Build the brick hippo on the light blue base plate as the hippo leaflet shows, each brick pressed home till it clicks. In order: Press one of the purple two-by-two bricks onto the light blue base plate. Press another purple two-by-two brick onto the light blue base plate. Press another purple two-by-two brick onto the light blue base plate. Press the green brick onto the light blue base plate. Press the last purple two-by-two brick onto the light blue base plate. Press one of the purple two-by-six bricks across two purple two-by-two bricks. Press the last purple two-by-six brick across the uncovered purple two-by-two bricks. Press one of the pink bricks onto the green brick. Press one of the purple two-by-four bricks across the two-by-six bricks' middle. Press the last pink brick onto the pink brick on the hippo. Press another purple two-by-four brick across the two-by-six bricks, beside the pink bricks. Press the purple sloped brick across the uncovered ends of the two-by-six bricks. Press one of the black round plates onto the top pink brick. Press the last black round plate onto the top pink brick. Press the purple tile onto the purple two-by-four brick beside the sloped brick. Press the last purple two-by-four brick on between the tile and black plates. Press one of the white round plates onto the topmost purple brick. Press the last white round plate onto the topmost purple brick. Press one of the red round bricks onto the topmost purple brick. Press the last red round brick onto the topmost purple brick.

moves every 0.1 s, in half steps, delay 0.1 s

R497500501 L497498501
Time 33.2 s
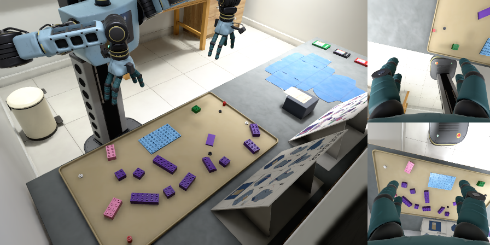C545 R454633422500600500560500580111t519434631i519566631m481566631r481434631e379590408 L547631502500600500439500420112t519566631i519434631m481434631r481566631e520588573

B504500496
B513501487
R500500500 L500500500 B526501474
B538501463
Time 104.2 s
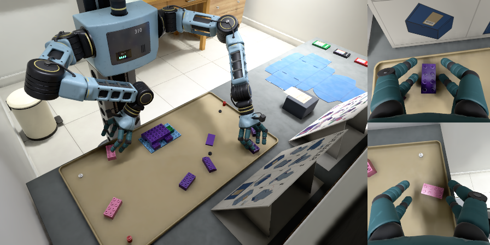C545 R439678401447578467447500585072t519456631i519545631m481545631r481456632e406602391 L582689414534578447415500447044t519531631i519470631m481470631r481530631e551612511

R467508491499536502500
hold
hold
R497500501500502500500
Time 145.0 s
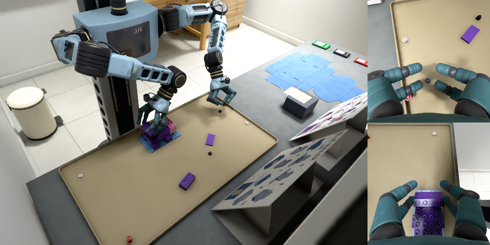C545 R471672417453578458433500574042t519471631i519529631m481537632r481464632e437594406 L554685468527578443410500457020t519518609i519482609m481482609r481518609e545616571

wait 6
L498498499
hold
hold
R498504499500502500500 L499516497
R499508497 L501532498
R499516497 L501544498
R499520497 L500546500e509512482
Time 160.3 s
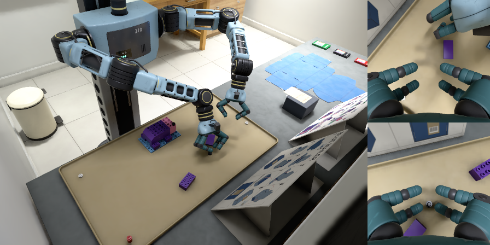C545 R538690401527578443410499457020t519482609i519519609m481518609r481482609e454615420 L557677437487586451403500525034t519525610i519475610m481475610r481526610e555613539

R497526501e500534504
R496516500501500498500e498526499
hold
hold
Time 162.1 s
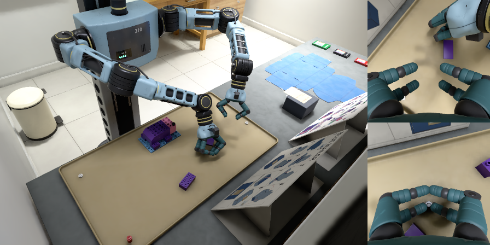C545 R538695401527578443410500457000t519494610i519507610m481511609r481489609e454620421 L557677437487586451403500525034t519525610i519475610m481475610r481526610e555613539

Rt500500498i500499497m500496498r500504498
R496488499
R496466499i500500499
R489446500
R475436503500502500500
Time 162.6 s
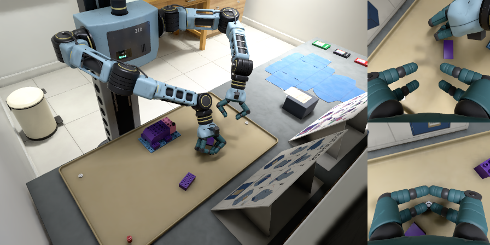C545 R538693401527578443410500457000t519494608i519507608m481511610r481489610e454620420 L557677437487586451403500525034t519525610i519475610m481475610r481526610e555613539

R448436507500506500500
R414440511500508500500
R386444516500512500500 L487498490
R372448520499514502500 L466498476496500500500
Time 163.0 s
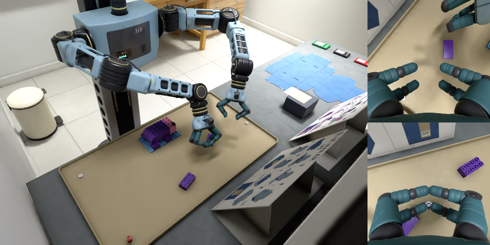C545 R530683402526578443409501459000t519494608i519507608m481511610r481489610e449611414 L557677437487586451403500525034t519525610i519475610m481475610r481526610e555613539

R373452527499514502500 L435506451488500502500e502502467
R378458536499516502500 L404520428481500505500e501508449
R391466547499516502500 L392534419478500506500e499512437
R402474558501516503500 L398544426479500505500
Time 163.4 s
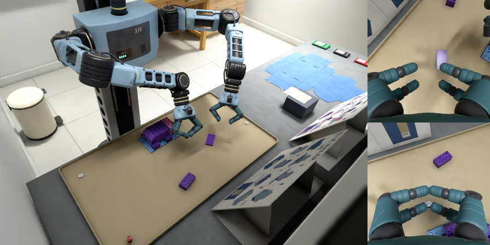C545 R510676407522577441406501466000t519494608i519507608m481511610r481489610e439602405 L548679429486583446403500525034t519525610i519475610m481475610r481526610e555613534

R413484567501516503500 L424540447483500504500
R426494578501516503500 L453528471
R438502587499516502500 L477512487
R447510597499514502500
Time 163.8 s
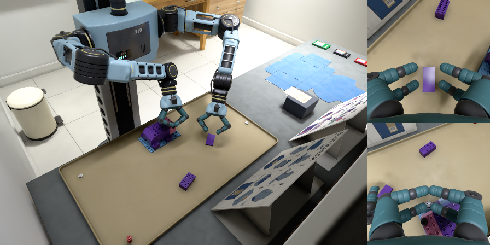C545 R497673418517578440404501474000t519494608i519507608m481511610r481489610e436598404 L536685421484578440403500525034t519525610i519475610m481475610r481526610e555616526

R456512595499514502500
R465514583499512502500
R477510560
hold
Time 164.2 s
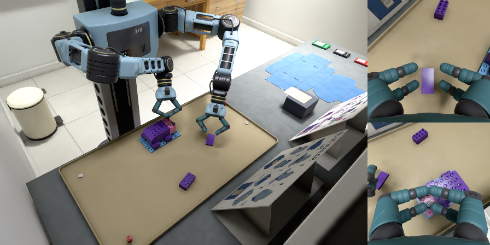C545 R491675432513577438402500480000t519494608i519507608m481511610r481489610e443601409 L536685421484578439403500525034t519525610i519475610m481475610r481526610e555616525

R492502514
hold
hold
R497500501
hold
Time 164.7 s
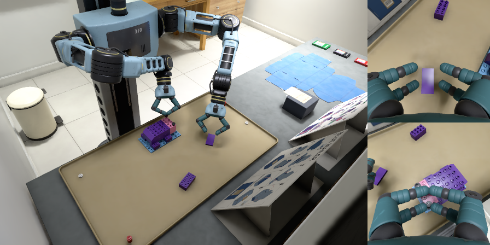C545 R490676435511578438402500482000t519494608i519507608m481511610r481489610e445602411 L536685420484578439403500525034t519525610i519475610m481475610r481526610e554616525

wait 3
R498506499 L498516499500502500500
R500512500503500499500 L499532497
R500516500 L499544497500504500500
R500514500 L501546498
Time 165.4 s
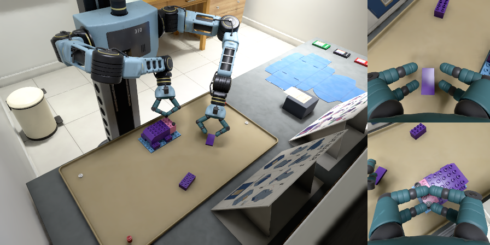C545 R490677435512578438402500482000t519494608i519507608m481511610r481489610e445602411 L536688420484578439403500526034t519525610i519475610m481475610r481526610e554617525

R498512499 L498538499
R498512499 L499528502
hold
R499506497 L497508501
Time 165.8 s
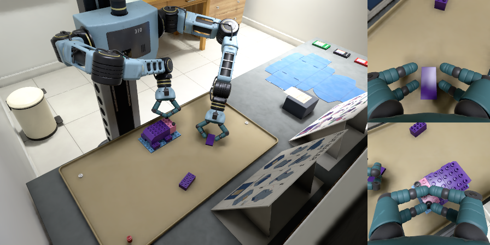C545 R490679435512578439402500482000t519494608i519507608m481511609r481489610e445603411 L536694420483578440404499527034t519525610i519475610m481475610r481526610e554620523

hold
hold
hold
R498502499
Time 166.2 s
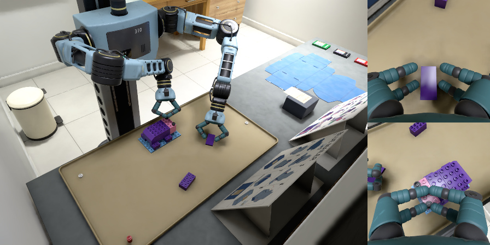C545 R490679435512578439402500481000t519494608i519507608m481511609r481489609e445604411 L536695420483578440404500527034t519525610i519475610m481475610r481526610e554621523

hold
hold
L496498499
hold
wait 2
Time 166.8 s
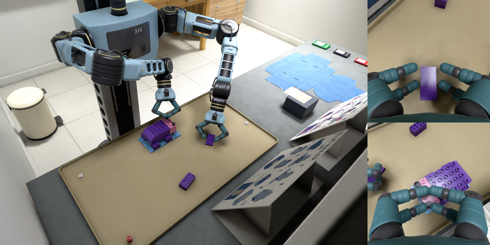C545 R490679435512578439402500482000t519494608i519507608m481511609r481489609e445604411 L536695420483578440404500527034t519525610i519475610m481475610r481526610e554621523

Lt500495499i500505499m500505499r500495499
R497500501t500497501i500502500m500499499r500501499 L498502499t500490499i500511499m500510499r500489499
Rt500492501i500507501m500504499r500496499 Lm500510499
Rt500489501i500510501m500507500r500493500 Lt500495500i500505500m500505500r500494499
Rt500490500i500509501m500508500r500492500 Lt500499499i500502499m500502499r500498498
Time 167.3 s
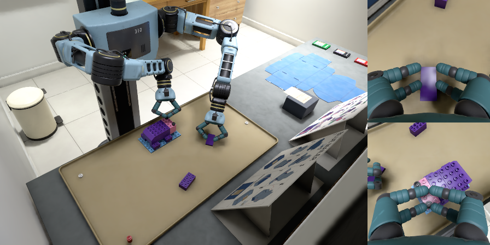C545 R490679435512578439402500482002t519491609i519509608m481511609r481489609e445604411 L536695420483578440404499527019t519517609i519482609m481482609r481519610e554621523

Rt500494500i500506500 L497500501t500497497i500505496m500507495r500493495
Rm500503500r500497500 Lt500494495i500510493m500511492r500488492
Lt500493496i500510493m500513491r500487491
hold
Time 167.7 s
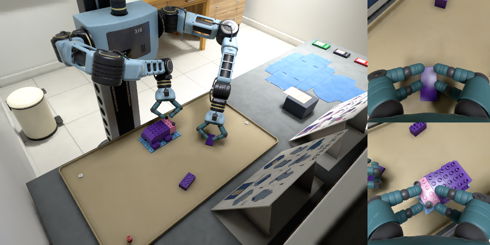C545 R490679435512578439402500482020t519481609i519518609m481518609r481482609e446604411 L536695420483578440404500527010t519514606i519487606m481482609r481518609e554621523

Lt500499499i500502499m500512492r500488492
Lt500505504i500492507m500504500r500496500
Lr500495500
R494484483500496500500 L497488501m500505500
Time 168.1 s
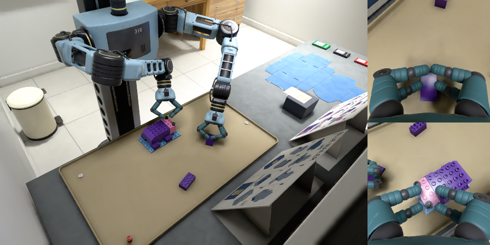C545 R490679435512578439402500482020t519481609i519518609m481519609r481481609e446604411 L536695420483578440404500527000t519510605i519494602m481482609r481518609e554621523

R491454451502488501500e450456463 L496468500r500494498
R485430406504474501500 L486448499498492499500m500506498
R481420362508462501500 L466434499498484499500m500507497r500493497
R485426337510452502500 L445434498500474500500m500507496r500493496
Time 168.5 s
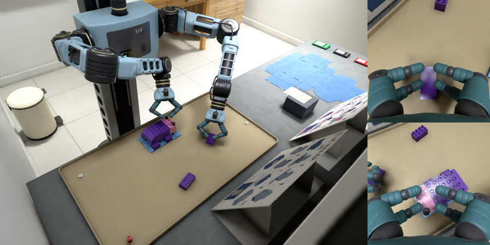C545 R490674429515579440403500476020t519481609i519518609m481519609r481481609e439599406 L536691420483578439403499526013t519515609i519485609m481482612r481518611e554619524

R494438330509446504500 L428438497500466500500m500508495
R514450340507442503500 L420442496500460500500r500492495
R536464355507442505500e391504472 L419444498498458499500m500509494
R557474372507442505500e441510485 L419448498498456499500r500491494
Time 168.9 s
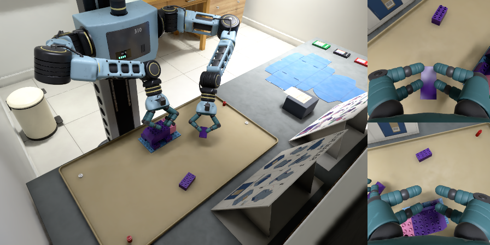C545 R489664403528583451413500451020t519481609i519518609m481519609r481481609e411592394 L526682420494578438401500510013t519515609i519485609m481482612r481518611e554616523

R578486389507442505500e488514493 L419452498497456501500m500510493
R583494408505448504500 L417458498497456501500r500490493
R578496432503456503500 L417464498497456501500m500511492
R558498456501468503500 L416472499498456499500m500511492r500489492
